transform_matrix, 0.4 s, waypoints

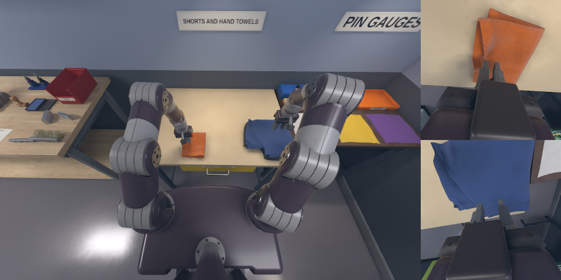R 481 -377 974, 8 -5 -100, 0 -100 5, 33. L 465 137 858, 1 -10 -99, 0 -99 10, 12. Base. Head 0 58. Camera 12 -2 1592, 53 0 -85, 0 -100 0
right matrix: 0.996 0.001 0.084 0.481 0.006 -0.999 -0.053 -0.377 0.084 0.053 -0.995 0.974; gripper: 0.033
left matrix: 1.000 -0.001 0.012 0.465 0.000 -0.995 -0.104 0.137 0.013 0.104 -0.994 0.858; gripper: 0.012
base: 0.000 0.000 0.000
head: -0.001 1.011

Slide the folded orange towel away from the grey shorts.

right matrix: 0.996 0.001 0.084 0.481 0.006 -0.999 -0.052 -0.377 0.084 0.052 -0.995 0.974
left matrix: 1.000 -0.001 0.011 0.464 0.000 -0.996 -0.086 0.125 0.012 0.086 -0.996 0.837
